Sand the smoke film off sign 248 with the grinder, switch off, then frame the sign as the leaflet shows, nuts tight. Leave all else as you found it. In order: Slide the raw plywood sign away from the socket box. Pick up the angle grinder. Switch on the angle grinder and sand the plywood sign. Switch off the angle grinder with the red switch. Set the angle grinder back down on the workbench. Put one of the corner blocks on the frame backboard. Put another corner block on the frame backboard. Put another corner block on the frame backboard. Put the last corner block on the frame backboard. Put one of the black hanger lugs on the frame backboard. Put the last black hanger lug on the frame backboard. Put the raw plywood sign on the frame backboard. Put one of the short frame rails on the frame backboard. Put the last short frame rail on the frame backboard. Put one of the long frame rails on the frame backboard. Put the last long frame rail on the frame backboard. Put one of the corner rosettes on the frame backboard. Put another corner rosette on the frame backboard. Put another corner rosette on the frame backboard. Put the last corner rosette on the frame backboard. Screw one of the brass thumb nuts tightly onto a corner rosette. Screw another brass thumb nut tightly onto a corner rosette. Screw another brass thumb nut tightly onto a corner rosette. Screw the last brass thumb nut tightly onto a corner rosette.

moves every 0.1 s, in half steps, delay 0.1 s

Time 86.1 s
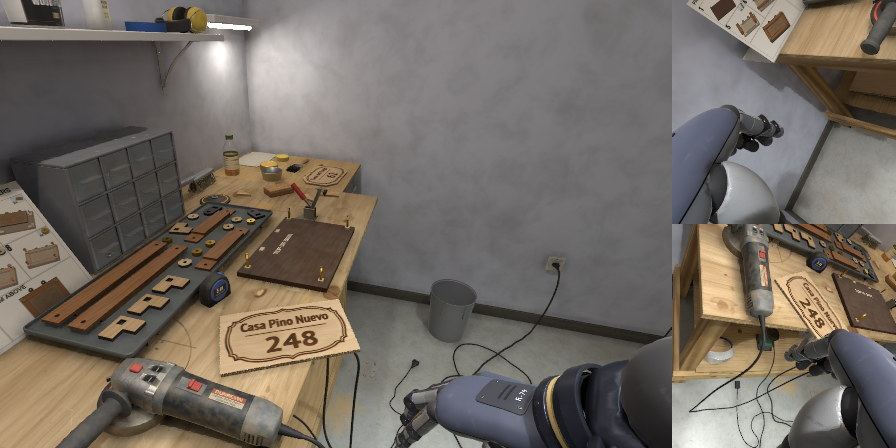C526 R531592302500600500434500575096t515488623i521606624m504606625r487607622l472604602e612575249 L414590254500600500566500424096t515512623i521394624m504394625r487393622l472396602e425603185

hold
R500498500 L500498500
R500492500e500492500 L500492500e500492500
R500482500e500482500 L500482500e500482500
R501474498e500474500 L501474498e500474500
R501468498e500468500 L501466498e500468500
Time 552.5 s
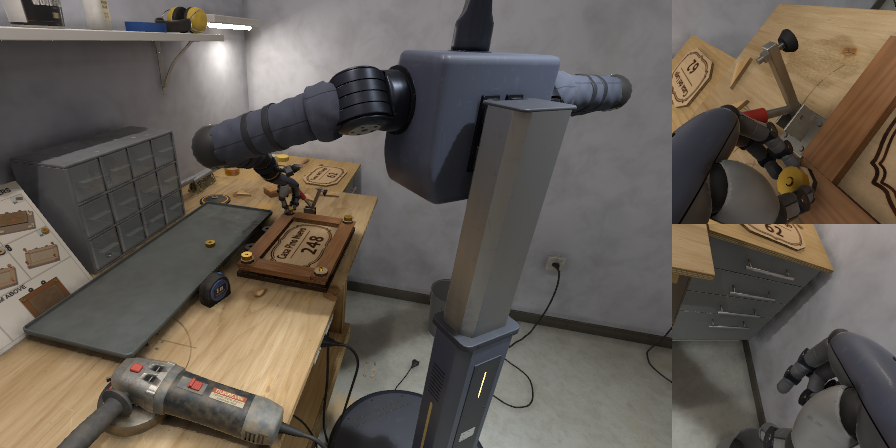C526 R618607586500600500440500580017t515524625i515569626m506544574r491540566l479539560e686527516 L465631540500600500440500420018t525468623i524436625m504435625r490457556l478458551e437556449

hold
Lt484473488m502517492
Lt492480493i498510497m502512495
Lt496494499i499503499m501504499
Lt500501500i500499500m500499500
Lt500502500i500498500m500498500
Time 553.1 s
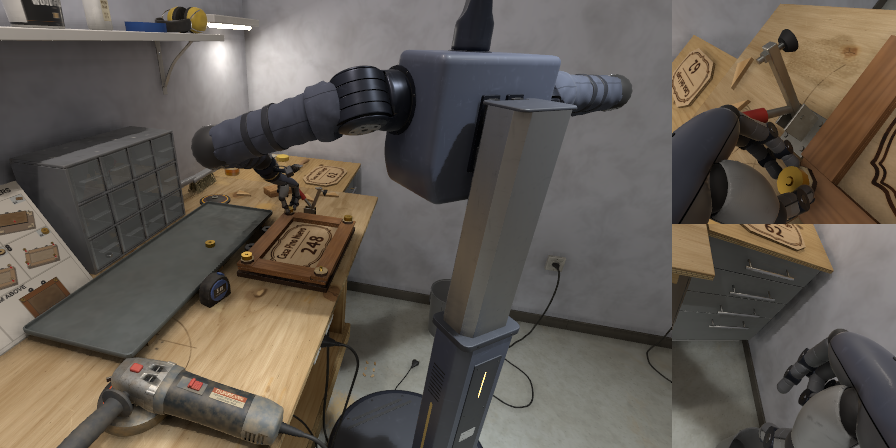C526 R618607586500600500440500580017t515524625i515569626m506544574r491540566l479539560e686527516 L465631540500600501440501420018t525469624i524436625m504435626r490457556l478458551e437556448

Lt500503500i500496500m500497500
Lt499505500i500495500m499496500
Lt495510500i500492500m501493499r500502503l500501501
Lt493509500r500502506l501502505
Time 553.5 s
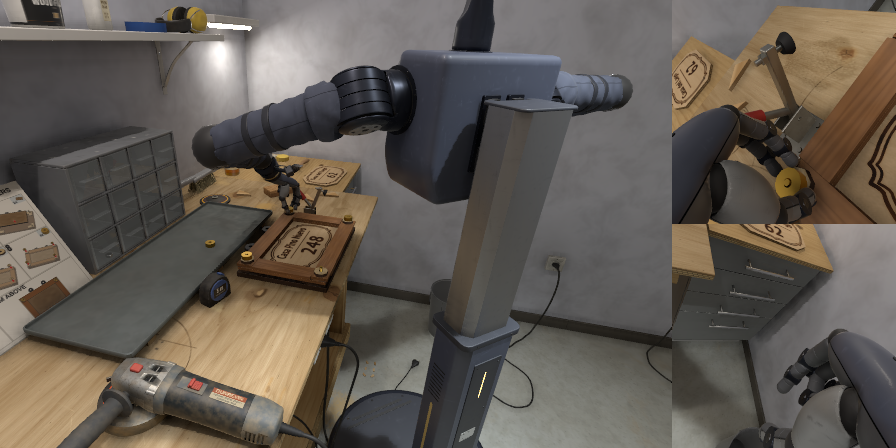C526 R618607586500600500440500580017t515524625i515569626m506544574r491540566l479539560e686527516 L465631540500600500439500420025t525472624i524432625m504431626r490457556l478458551e437556449

Lt493506500m502496499r500501505l500502504
Lt495503500m502498500r500500503l501502504
L500498500r500500502l500501505
L500488500t498501500r500500502l501500504
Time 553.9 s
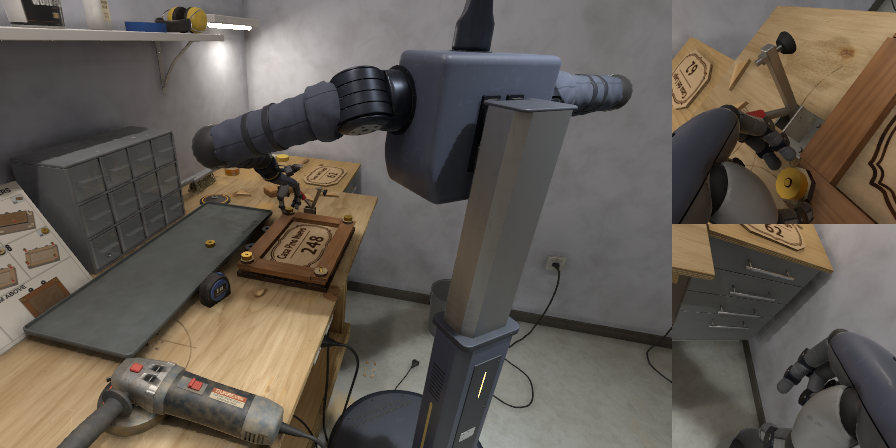C526 R618607586500600500440500580017t515524625i515569626m506544574r491540566l479539560e686527516 L465631540500600500439500420040t517481624i524426625m506425625r490459561l478461555e437556449

L500474500r500500502
L500456500r500500502
L500448500r500500502
L498466499
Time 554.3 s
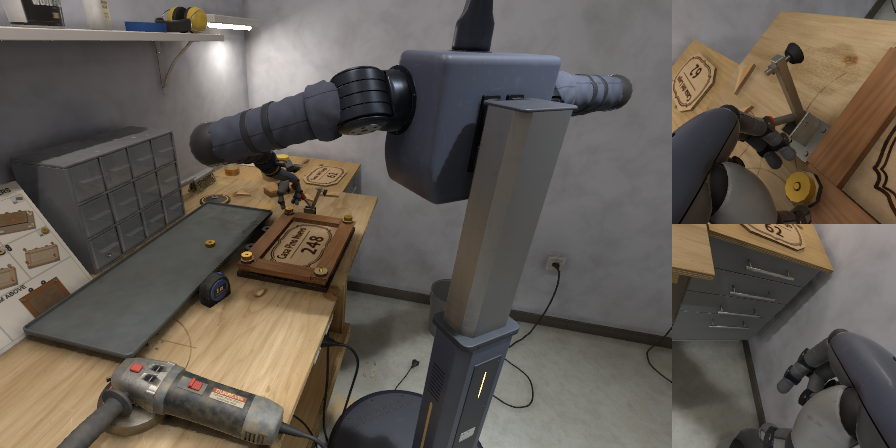C526 R618607586500600500440500580017t515524625i515569626m506544574r491540566l479539560e686527516 L465625540500600500439500421041t516481624i524426625m506425625r490459564l479461559e436554448

Lr500500502
hold
L500500500
R500498500 L500498500
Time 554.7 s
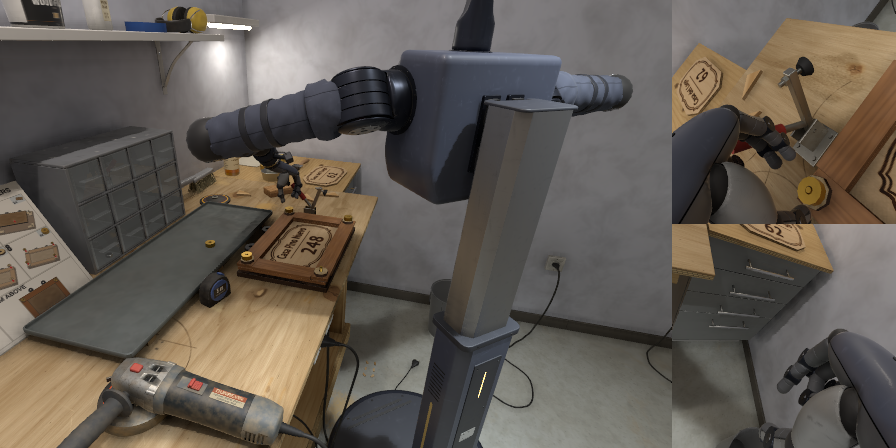C526 R618607586500600500440500580017t515524625i515569626m506544574r491540566l479539560e686527516 L465621540500600500439500421041t516481624i524426625m506425625r490459566l479461559e435552447

R500488500e500490500 L500488500e499484504
R500474500e500474500 L500474500e499468504
R500460500e500462500 L501460498e499458502
R501450498e501456498 L501450498e498454499
